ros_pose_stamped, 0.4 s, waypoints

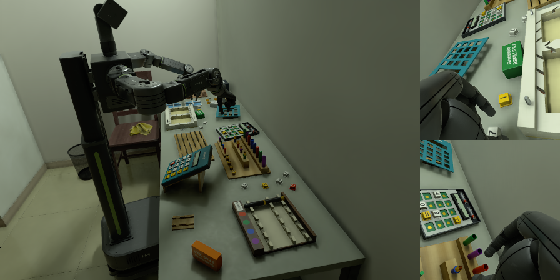R 473 -320 212, 0 0 -100, 91 42 0, 13, tips 12 21 104, 12 58 105, 6 36 62, -8 34 56, -18 33 50. L 532 343 68, -18 -8 -98, -40 92 0, 16, tips 13 -19 105, 13 -59 106, 5 -37 62, -8 -34 56, -18 -33 50. Base. Camera 28 -1350 640, 30 84 -45, 93 -36 -7
right_pose: {position: {x: 0.4732, y: -0.3202, z: 0.2119}, orientation: {x: 0.539, y: 0.842, z: 0.001, w: 0.001}}
right_gripper: {position: 0.0133}
right_thumb: {thumb_x: 0.0123, thumb_y: 0.0210, thumb_z: 0.1044}
right_index: {index_x: 0.0125, index_y: 0.0576, index_z: 0.1053}
right_middle: {middle_x: 0.0056, middle_y: 0.0362, middle_z: 0.0619}
right_ring: {ring_x: -0.0080, ring_y: 0.0337, ring_z: 0.0557}
right_little: {little_x: -0.0176, little_y: 0.0328, little_z: 0.0503}
left_pose: {position: {x: 0.5321, y: 0.3427, z: 0.0678}, orientation: {x: 0.203, y: -0.974, z: 0.019, w: 0.097}}
left_gripper: {position: 0.0159}
left_thumb: {thumb_x: 0.0128, thumb_y: -0.0193, thumb_z: 0.1046}
left_index: {index_x: 0.0128, index_y: -0.0590, index_z: 0.1055}
left_middle: {middle_x: 0.0055, middle_y: -0.0365, middle_z: 0.0620}
left_ring: {ring_x: -0.0079, ring_y: -0.0336, ring_z: 0.0556}
left_little: {little_x: -0.0178, little_y: -0.0329, little_z: 0.0504}
base: {forward: 0.0000, left: 0.0000, turn_left: 0.000}

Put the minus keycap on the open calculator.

right_pose: {position: {x: 0.4732, y: -0.3208, z: 0.2118}, orientation: {x: 0.539, y: 0.842, z: 0.001, w: 0.001}}
right_gripper: {position: 0.0134}
right_thumb: {thumb_x: 0.0122, thumb_y: 0.0213, thumb_z: 0.1044}
right_index: {index_x: 0.0124, index_y: 0.0573, index_z: 0.1052}
right_middle: {middle_x: 0.0056, middle_y: 0.0363, middle_z: 0.0621}
right_ring: {ring_x: -0.0080, ring_y: 0.0336, ring_z: 0.0556}
right_little: {little_x: -0.0179, little_y: 0.0333, little_z: 0.0496}
left_pose: {position: {x: 0.5482, y: 0.2808, z: 0.0402}, orientation: {x: 0.032, y: -0.991, z: 0.003, w: 0.131}}
left_thumb: {thumb_x: 0.0127, thumb_y: -0.0194, thumb_z: 0.1046}
left_index: {index_x: 0.0123, index_y: -0.0588, index_z: 0.1054}
left_middle: {middle_x: 0.0055, middle_y: -0.0366, middle_z: 0.0622}
left_little: {little_x: -0.0176, little_y: -0.0329, little_z: 0.0505}
